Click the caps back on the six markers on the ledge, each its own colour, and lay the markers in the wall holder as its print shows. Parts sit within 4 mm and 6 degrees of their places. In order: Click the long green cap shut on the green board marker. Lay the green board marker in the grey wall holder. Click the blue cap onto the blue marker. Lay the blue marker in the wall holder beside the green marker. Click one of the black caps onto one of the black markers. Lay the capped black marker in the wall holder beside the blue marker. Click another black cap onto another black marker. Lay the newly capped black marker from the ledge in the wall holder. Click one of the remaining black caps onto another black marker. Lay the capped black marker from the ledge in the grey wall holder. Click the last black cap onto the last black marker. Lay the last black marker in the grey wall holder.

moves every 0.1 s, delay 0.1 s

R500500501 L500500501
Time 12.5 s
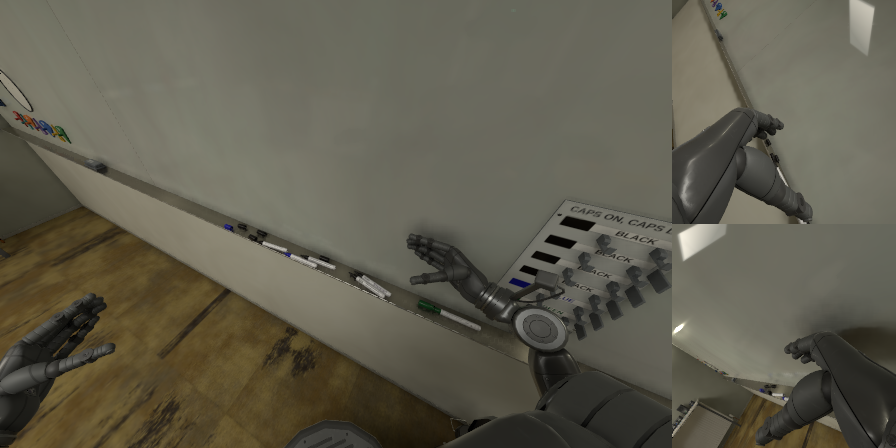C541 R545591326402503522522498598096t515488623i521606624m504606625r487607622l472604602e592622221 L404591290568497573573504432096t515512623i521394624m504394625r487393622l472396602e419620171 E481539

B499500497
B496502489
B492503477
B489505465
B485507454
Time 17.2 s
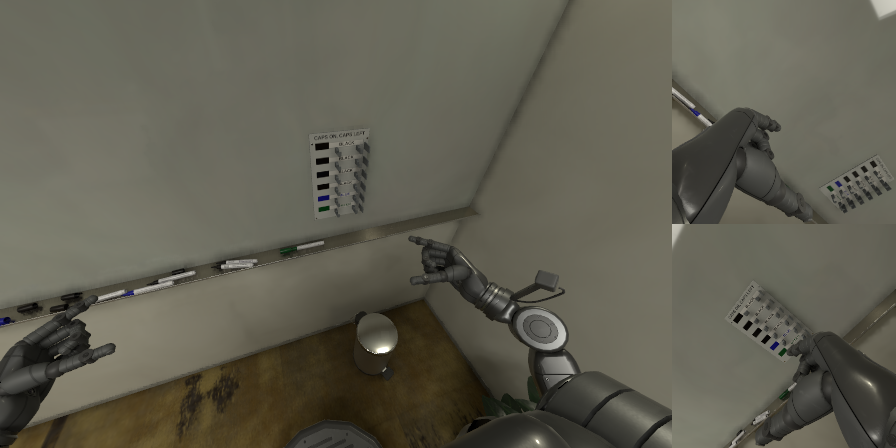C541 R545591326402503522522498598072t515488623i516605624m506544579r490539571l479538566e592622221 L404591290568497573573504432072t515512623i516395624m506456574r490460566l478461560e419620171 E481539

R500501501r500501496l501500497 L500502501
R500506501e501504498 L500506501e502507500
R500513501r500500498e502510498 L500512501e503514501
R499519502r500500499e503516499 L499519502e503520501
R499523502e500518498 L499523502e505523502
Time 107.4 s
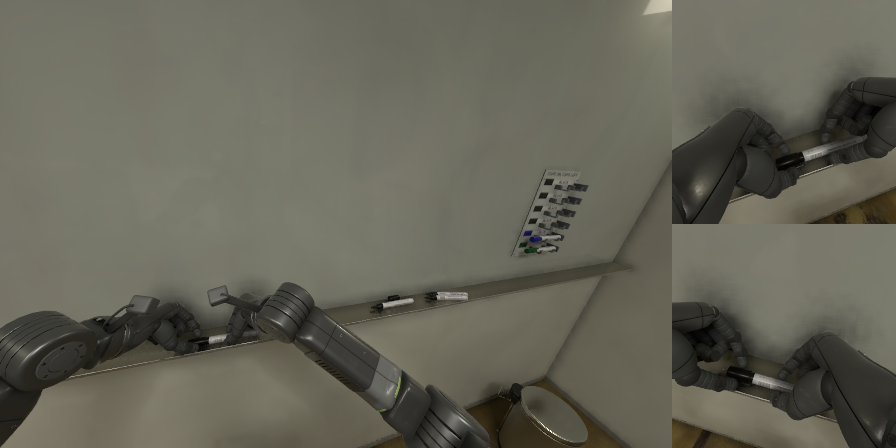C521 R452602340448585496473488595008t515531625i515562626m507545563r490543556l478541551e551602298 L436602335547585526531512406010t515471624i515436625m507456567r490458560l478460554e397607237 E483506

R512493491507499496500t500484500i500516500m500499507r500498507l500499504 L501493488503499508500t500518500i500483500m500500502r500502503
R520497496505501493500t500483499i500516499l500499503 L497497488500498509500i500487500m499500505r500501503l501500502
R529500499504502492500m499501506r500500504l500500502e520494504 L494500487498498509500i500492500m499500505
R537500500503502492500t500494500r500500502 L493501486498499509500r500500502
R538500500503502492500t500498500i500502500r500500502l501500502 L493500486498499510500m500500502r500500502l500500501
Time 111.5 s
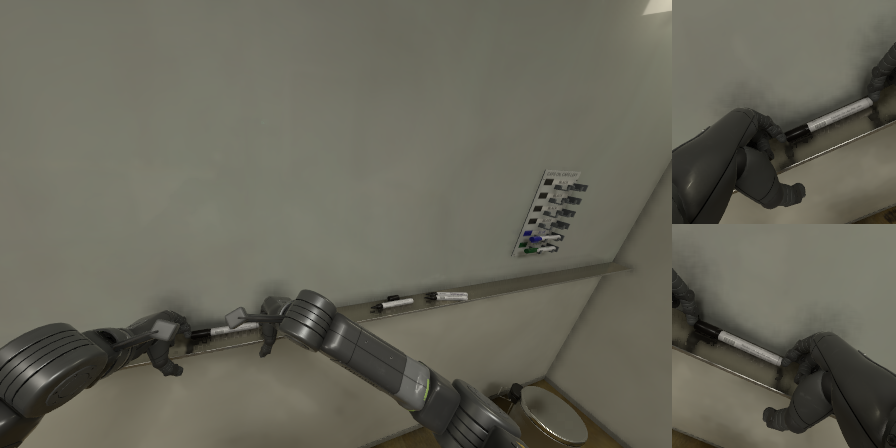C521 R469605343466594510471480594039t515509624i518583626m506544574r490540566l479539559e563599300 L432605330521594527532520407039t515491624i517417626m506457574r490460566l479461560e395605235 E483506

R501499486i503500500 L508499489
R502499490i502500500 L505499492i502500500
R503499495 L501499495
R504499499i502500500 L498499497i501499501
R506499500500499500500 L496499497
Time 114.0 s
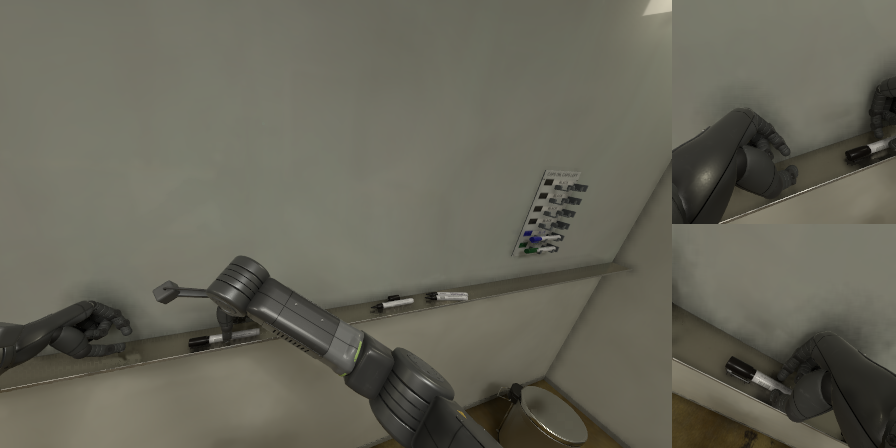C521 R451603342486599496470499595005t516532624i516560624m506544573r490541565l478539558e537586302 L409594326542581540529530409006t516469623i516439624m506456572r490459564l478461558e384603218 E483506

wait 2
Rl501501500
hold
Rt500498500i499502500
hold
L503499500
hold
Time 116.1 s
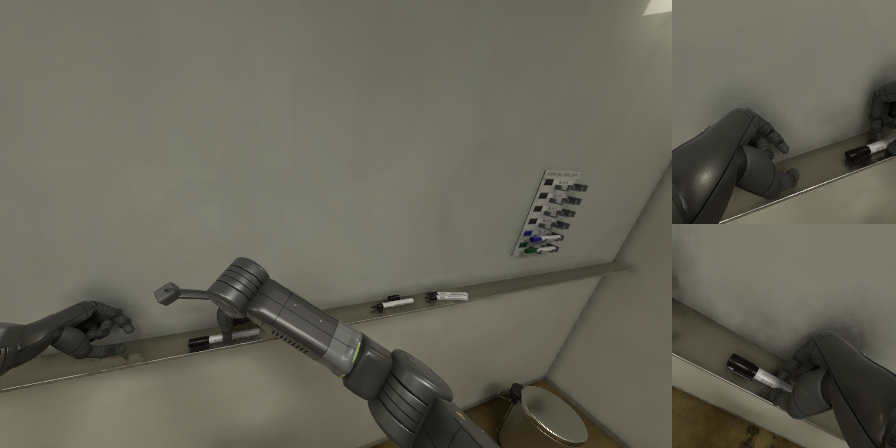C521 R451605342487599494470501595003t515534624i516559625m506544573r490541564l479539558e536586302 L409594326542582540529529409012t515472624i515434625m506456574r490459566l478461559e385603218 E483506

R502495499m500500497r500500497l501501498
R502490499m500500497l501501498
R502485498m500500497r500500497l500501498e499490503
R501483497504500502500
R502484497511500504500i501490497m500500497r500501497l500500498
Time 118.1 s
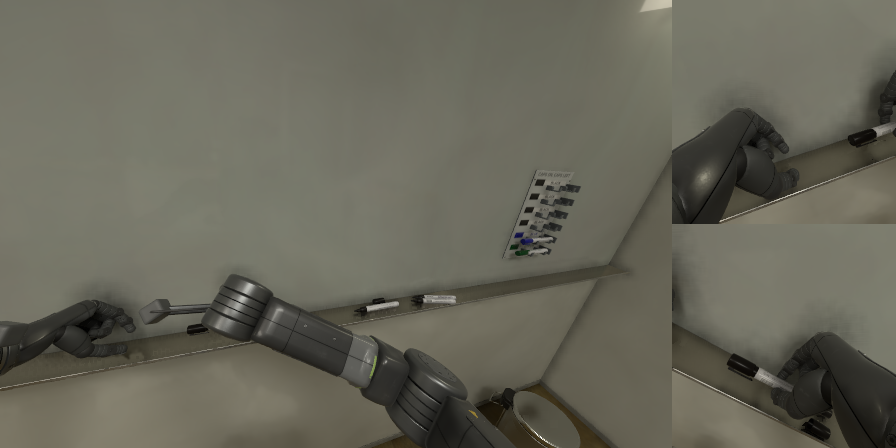C521 R452595341478596520471474592003t515534624i516559625m506544563r490542556l478542551e541587302 L410594327542581540529530409012t515472624i515434625m506456574r490459566l478461559e383603218 E483506

B502434504
B502431504
R502498499 B502429504
B502430503
B502431504
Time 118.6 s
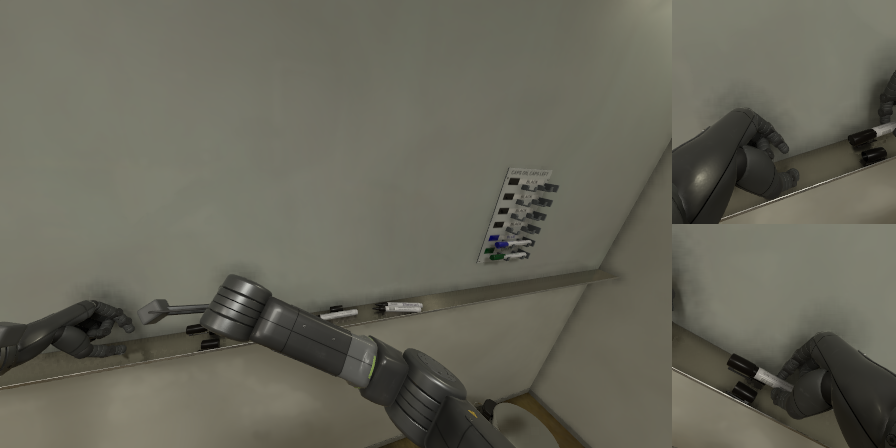C521 R451595341478596520471474592003t515534624i516559625m506544563r490542556l478542551e539587302 L409594326542582540529529409012t515472624i515434625m506456574r490459566l478461559e381603217 E483506

B502433504
B502439503
B502445503
B502454503
B501462502
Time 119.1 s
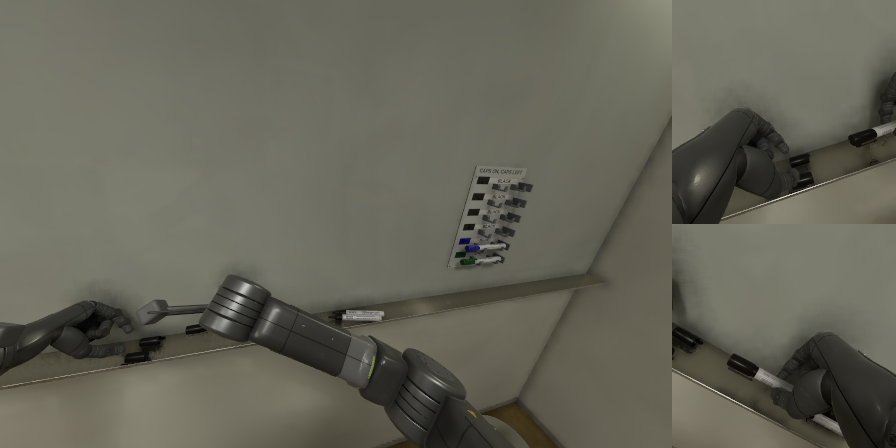C521 R451595340478596520471474592003t515534624i516559625m506544563r490542556l478542551e541587303 L409594326542582540529530409012t515472624i515434625m506456574r490459566l478461559e384603218 E483506

B501472501
B500483501
hold
hold
hold
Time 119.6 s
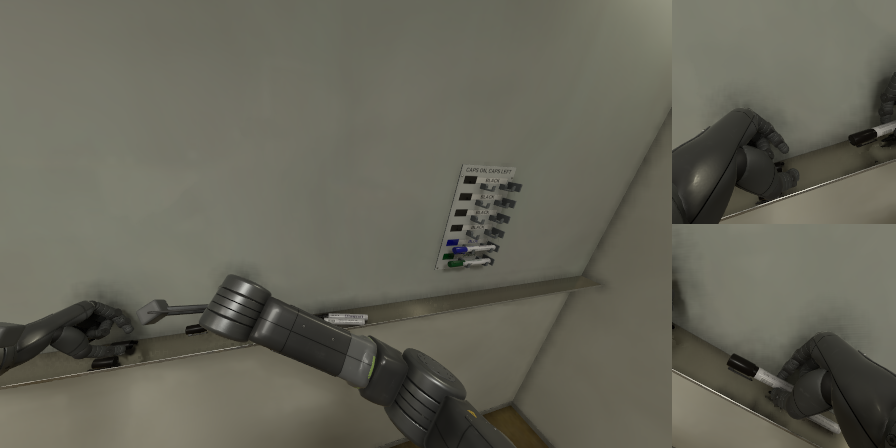C521 R451595340478596520471474592003t515534624i516559625m506544563r490542556l478542551e541587303 L409594326542582540529530409012t515472624i515434625m506456574r490459566l478461559e384603218 E483506

hold
hold
hold
hold
hold
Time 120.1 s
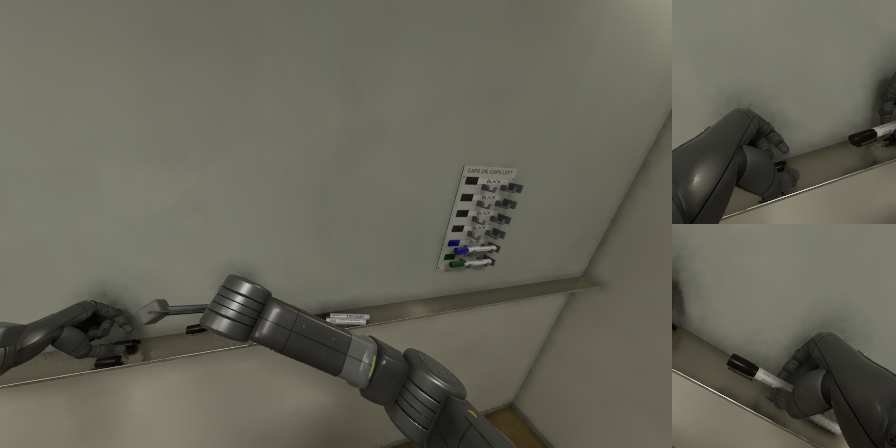C521 R451595341478596520471474592003t515534624i516559625m506544563r490542556l478542551e542587303 L409594326542582540529530409012t515472624i515434625m506456574r490459566l478461559e384603218 E483506

R503498500
R516493503
R530487506499500500500
R543482508498500500500
R549479509
R553478509499501500500e540492505
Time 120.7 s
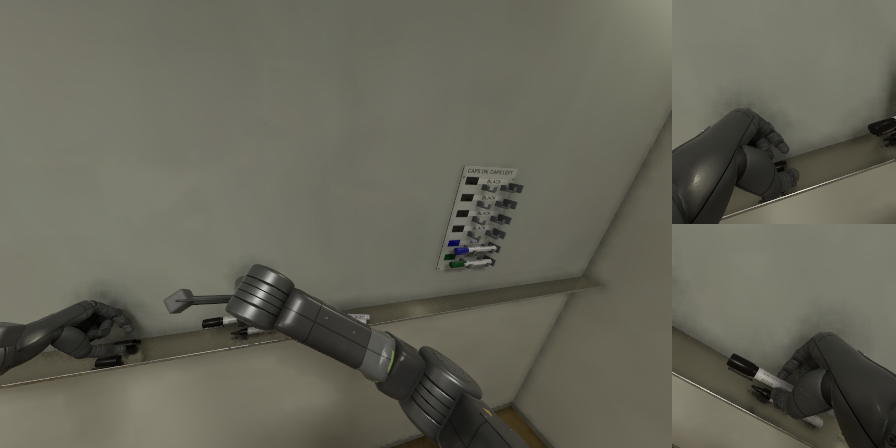C521 R461591343478596518471476592003t515534624i516559625m506544563r490542556l478542551e550587304 L409594326542581540529530409012t515472624i515434625m506456574r490459566l478461559e385603218 E483506

R552477509
R552476509
R552477508
R553477508
R553478508501500500500
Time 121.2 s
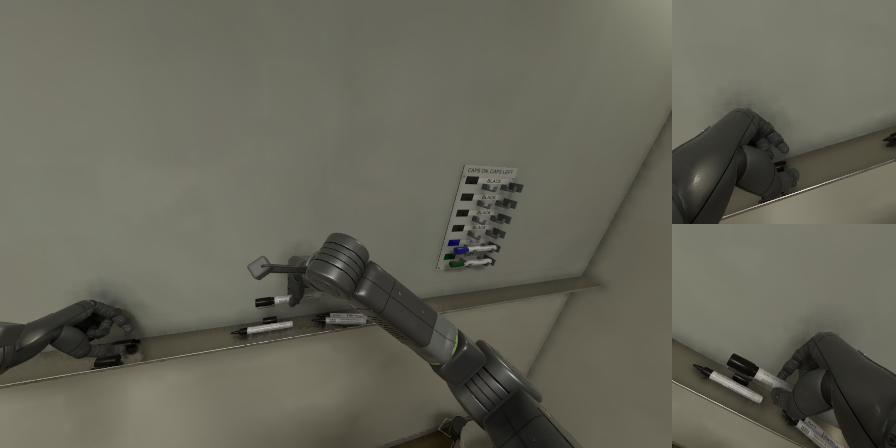C521 R487580347478596518472476593003t515534624i516559625m506544563r490542556l478542551e570583305 L409594326542581540529530409012t515472624i515434625m506456574r490459566l478461559e384603218 E483506

R553477508502500500500
R553477507502500501500e540491489
R552477506503500501500e540491487
R552477506504501501500e539492485
R552478506505501501500
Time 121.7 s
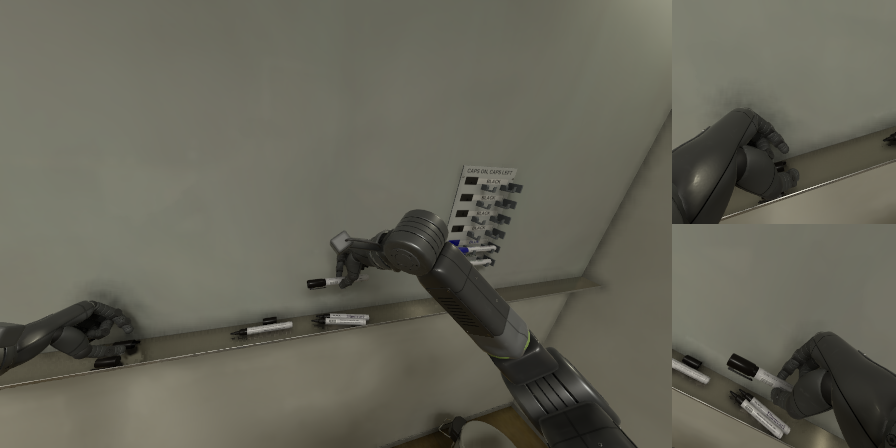C521 R513569351477595521472473592003t515534624i516559625m506544563r490542556l478542551e590579300 L409594326542581540529530409012t515472624i515434625m506456574r490459566l478461559e384603218 E483506

R552477507506500502500
R553477507507500502500
R553478506508500502500
R553478506509501502500
R553479506509501503500
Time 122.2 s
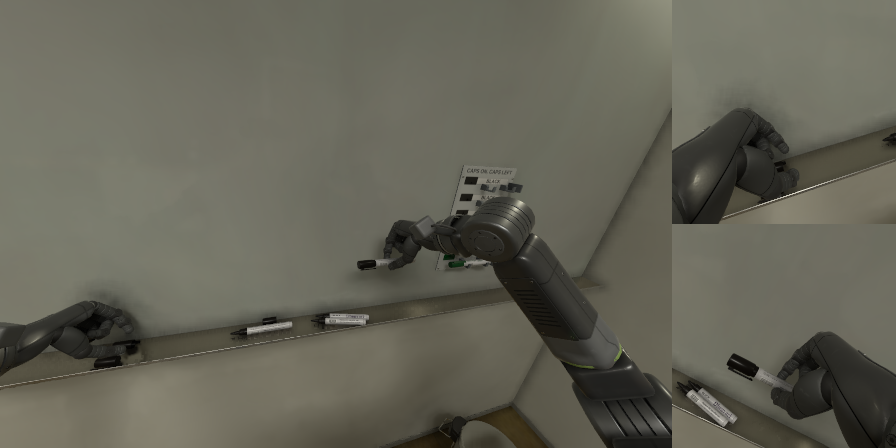C521 R539558355475592531473462589003t515534624i516559625m506544563r490542556l478542551e608577290 L409594326542582540529530409012t515472624i515434625m506456574r490459566l478461559e384603218 E483506

R553480507510500503500
R553482507511500503500
R553483508512500503500e531493463
R553484509513501504500e529492461
R553485510513501504500e526489461
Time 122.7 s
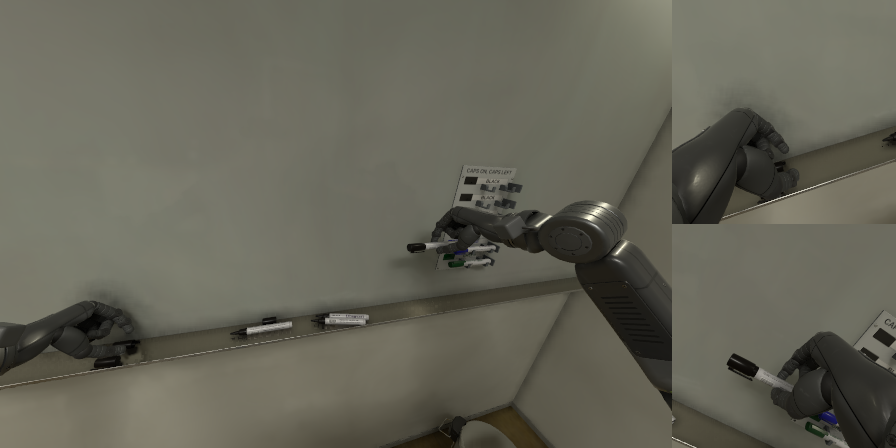C521 R566549360471583547476446580003t515534624i516559625m506544563r490542556l478542551e624575274 L409594327542582540529530409012t515472624i515434625m506456574r490459566l478461559e384603218 E483506

R553487511514500504500e520491466
R553489513515500504500e510505479
R552494516515500505500e498524495
R551502520515501505500
R548509523515501504500
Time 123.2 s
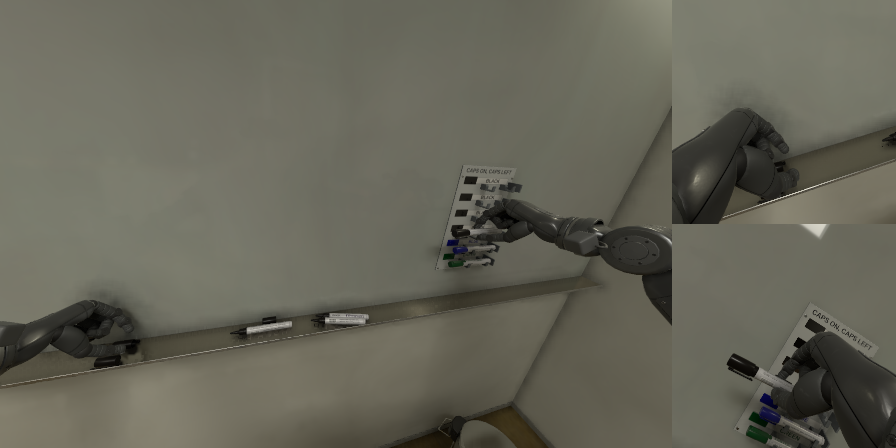C521 R592542367465567566481426565003t515534624i516559625m506544563r490542556l478542551e632576261 L409594327542582540529530409012t515472624i515434625m506456574r490459566l478461559e384603218 E483506

R536515523513501503500
R524515522512500503500
R508509522
R497503522
R493498520
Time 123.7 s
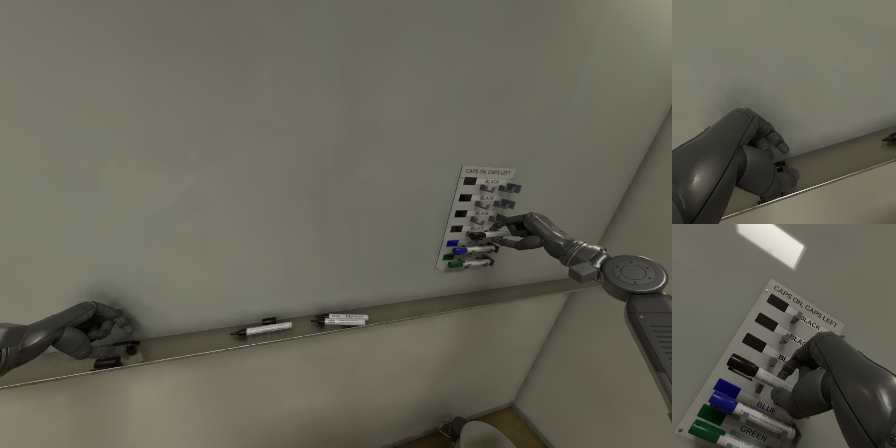C521 R608548380461549578487413548003t515534624i516559625m506544563r490542556l478542551e622590269 L409595327542582540529529409012t515472624i515434625m506456574r490459566l478461559e384603218 E483506

R494500516
R496503509
R498507503
R499508499501501500500
R500507498
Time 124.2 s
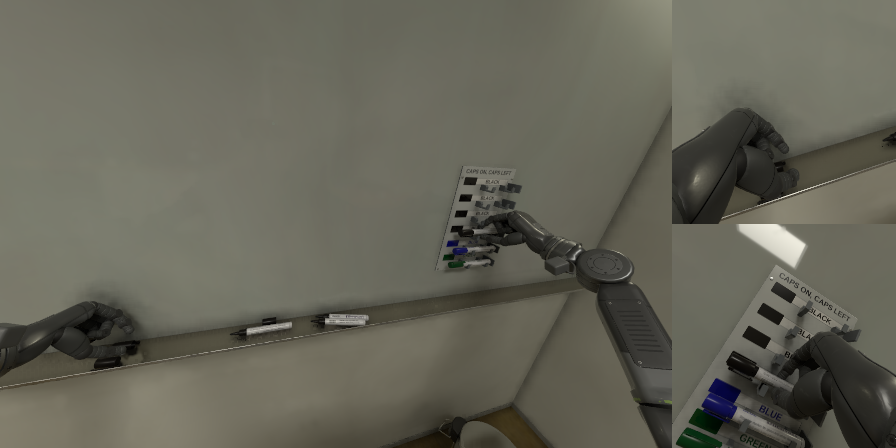C521 R606550387462550578486414548003t515534624i516559625m506544563r490542556l478542551e619590275 L409595327542582540529530409012t515472624i515434625m506456574r490459566l478461559e384603218 E483506

hold
hold
hold
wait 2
R498498498
hold
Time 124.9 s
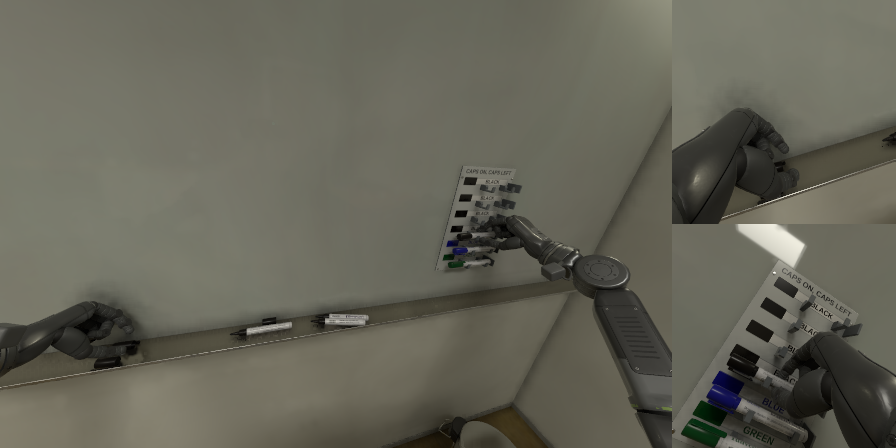C521 R607553387463549579487413548002t515535624i516560625m506544563r490542556l478542551e618591274 L409595327542582540529530409012t515472624i515434625m506456574r490459566l478461559e384603218 E483506

R498498498
hold
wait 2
R501498498
R501498499
R501498499
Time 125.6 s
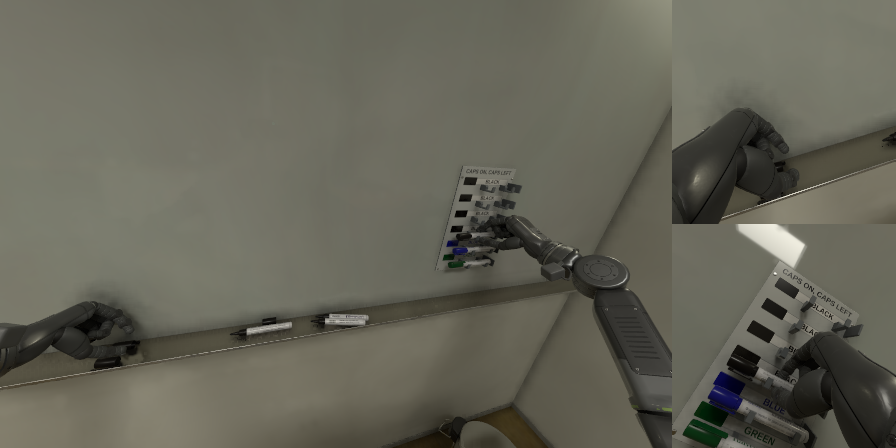C521 R606553387463549579487413548002t515535624i516560625m506544563r490542556l478542551e619591274 L409595327542582540529530409012t515472624i515434625m506456574r490459566l478461559e384603218 E483506

hold
hold
Rt501505499i501494499
Rt500499500i500499500
Ri500501500
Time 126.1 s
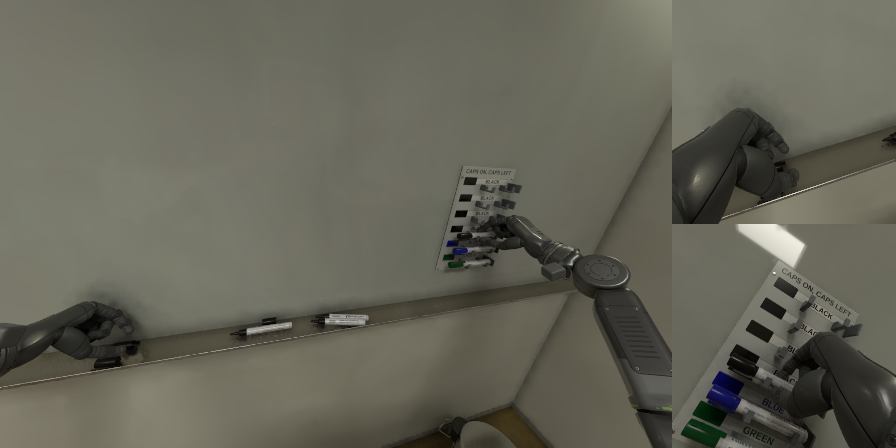C521 R607552387463549579487413548003t515534624i516560626m506544563r490542556l478542551e618591274 L409595327542582540529530409012t515472624i515434625m506456574r490459566l478461559e384603218 E483506

Rt500499500i500502500
Rt500498500i500502500
Rt500497500i499503500
Rt500492500i499507499m500501503r500500503l500499502
Rm500499504r500499504l501497503
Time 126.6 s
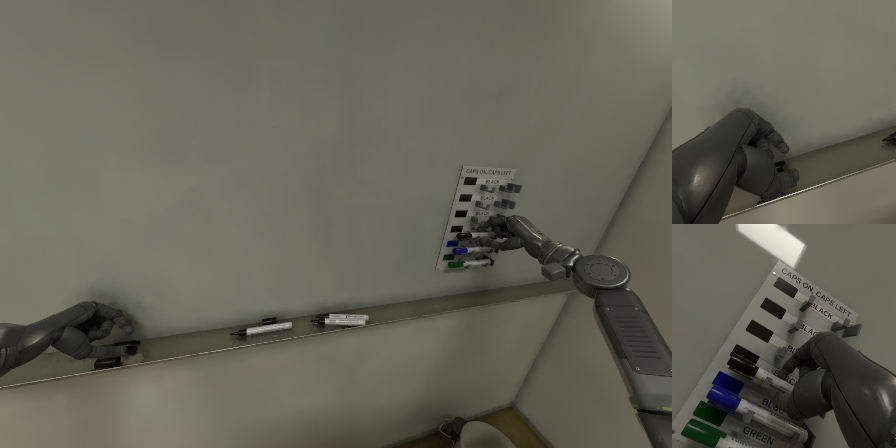C521 R607552387463549579487413548008t515531624i515564626m506544563r490542556l478542552e618591274 L409595327542582540529530409012t515472624i515434625m506456574r490459566l478461559e384603218 E483506

Rm500499508r500498508l501498505
Ri500502500m500500505
R500497497m500500503
R502496494m500500502r500500502l500500502
R504493490m500500502r500500502
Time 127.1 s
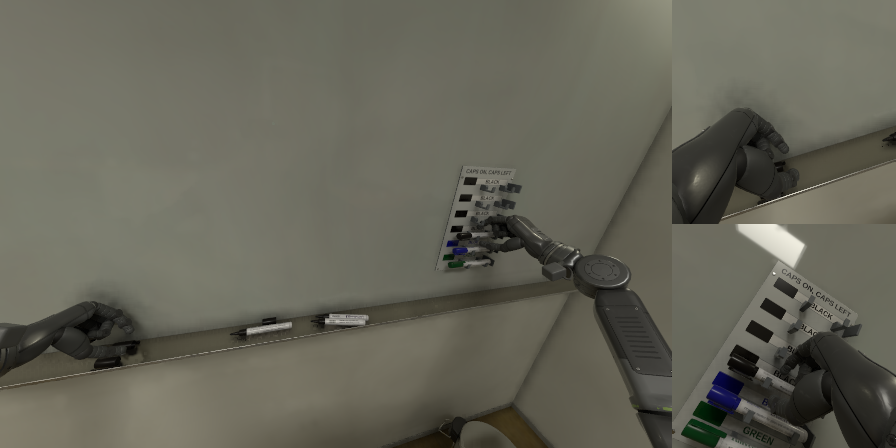C521 R607552387463549579487413548017t515525624i515570625m506544570r490540564l479539557e619591274 L409595327542582540529529409012t515472624i515434625m506456574r490459566l478461559e384603218 E483506

R506490486m500500502l500500502
R505491481497498501500m500500502
R502496475492494502500m500500502
R494502470488492503500m500500502
R483508469486491504500
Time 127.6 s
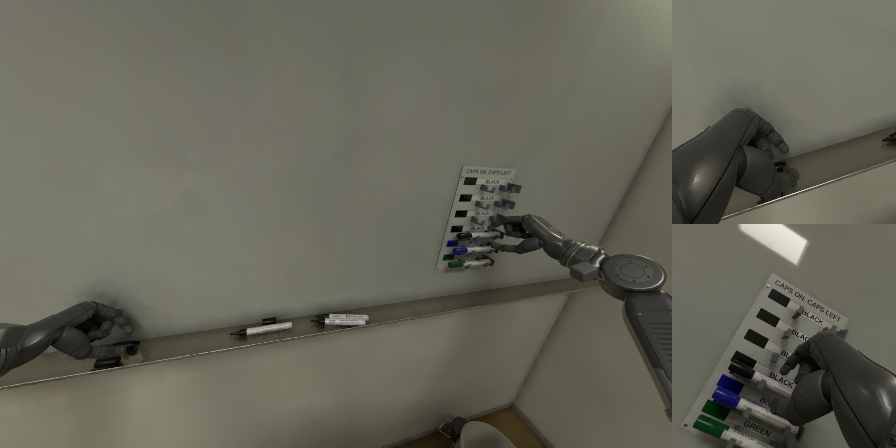C521 R609550378458553573486416553017t515524624i515570625m507543573r490540566l478539559e623590269 L409594327542582540529530409012t515472624i515434625m506456574r490459566l478461559e384603218 E483506

R472513472486491504500e512498482
R466515477486491504500
R462516481486491504500
R461514485486492504500
R464514488486492504500
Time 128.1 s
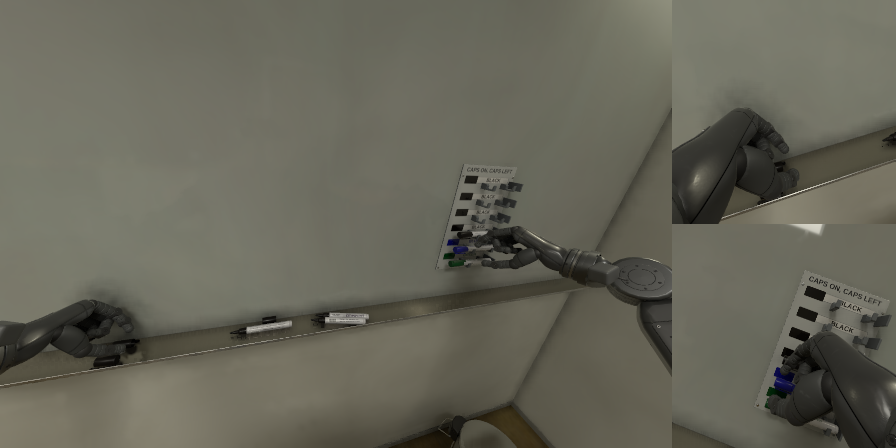C521 R593557365444565552483430569017t515524624i515570625m507543574r490540566l478539559e628588261 L409594326542582540529529409012t515472624i515434625m506456574r490459566l478461559e384603218 E483506

R469512492486491504500
R472510492489493503500
R469509491493496501500
R461511488495499500500
R455513487496500499500
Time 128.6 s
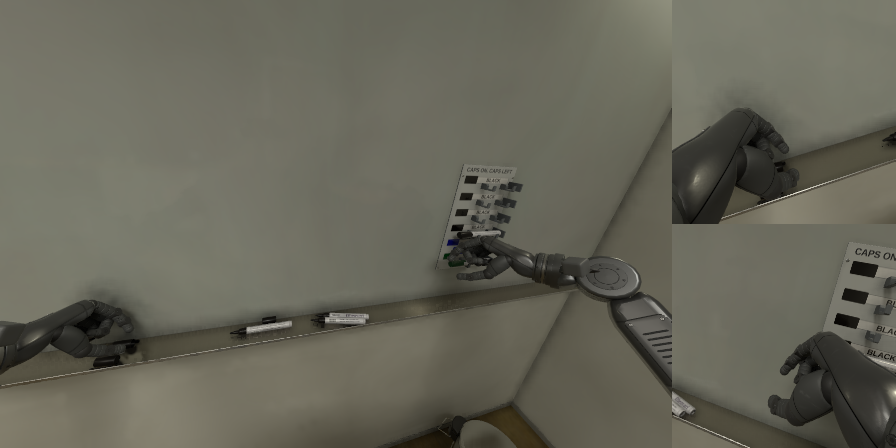C521 R577564360437570532478443579017t515524624i515570625m507543574r490540566l478539559e629585262 L409594326542582540529530409012t515472624i515434625m506456574r490459566l478461559e384603218 E483506

R449515486496500499500e502494499
R447515487497500499500
R447514488497500499500
R447515489497500499500
R446515490497500499500
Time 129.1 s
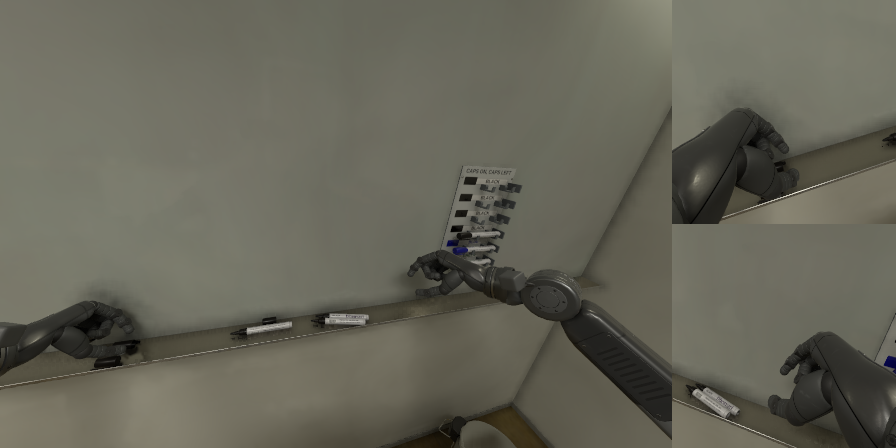C521 R554572355438573528477449583017t515524624i515570625m507543574r490540566l478539559e629584263 L409594327542582540529530409012t515472624i515434625m506456574r490459566l478461559e384603218 E483506

R447515490497500499500
R448515490496500499500
R447515490496500499500
R447515492497500499500
R447515493497500499500
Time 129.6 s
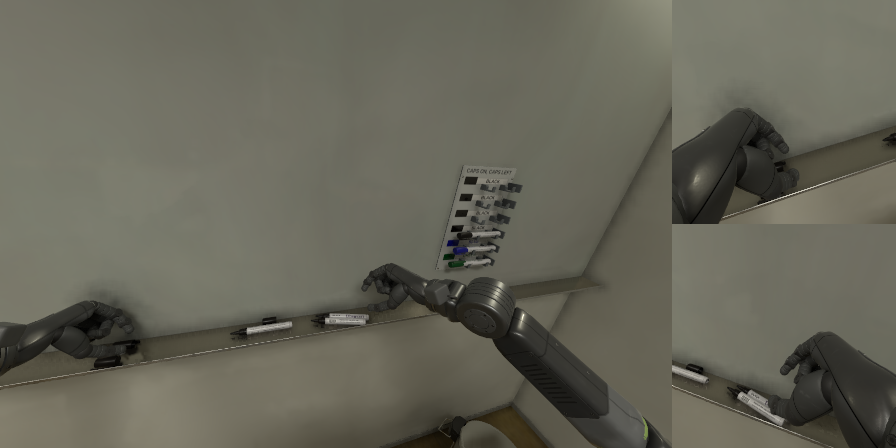C521 R524581350439576523476455586017t515524624i515570625m507543574r490540566l478539559e616594275 L409594327542582540529529409012t515472624i515434625m506456574r490459566l478461559e384603218 E483506

R446516493496500499500
R447515493496500499500
R448515495497500499500
R447515497497500499500
R451514499496500499500
